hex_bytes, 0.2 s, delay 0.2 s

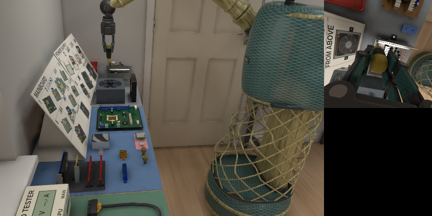R -285 438 1600, 1 100 1, 99 -1 12, 28. Base. Camera 638, 3 45 89, 100 -7 0

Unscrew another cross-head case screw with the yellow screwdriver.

7F17E87FF7F980628CFFF800800800
